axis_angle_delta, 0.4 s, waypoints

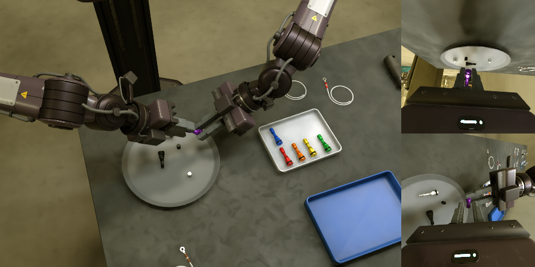R 438 38 96, 2 73 -69, 16 67 72, 20. L 440 77 69, 0 -77 -64, 100 0 0, 15. Base. Camera 837 -70 824, -45 17 -88, 32 95 1

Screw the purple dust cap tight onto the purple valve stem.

right position: -0.1 -1.5 1.4; rotation: -0.12 -0.73 0.67 0.7
left position: 0.0 0.1 0.0; rotation: 0.48 -0.65 -0.59 0.8; gripper: 0.0
base: 0.0 0.0 0.0
